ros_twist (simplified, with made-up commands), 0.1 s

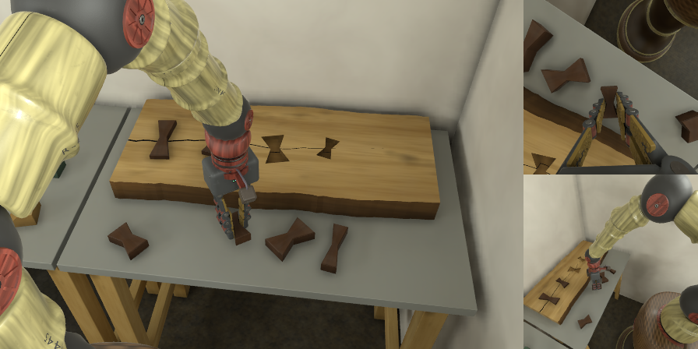R 497 -137 878, 0 0 -100, -47 88 0, 23. Base. Camera -141 -229 1692, 69 4 -73, 4 -100 -2

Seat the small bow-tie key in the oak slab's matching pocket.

twist: {linear: {x: 0.071, y: -0.065, z: 0.198}, angular: {x: -0.01, y: -0.03, z: -0.33}}
gripper: {position: 0.000}
cmd_vel: {linear: {x: 0.000, y: 0.000}, angular: {z: 0.00}}
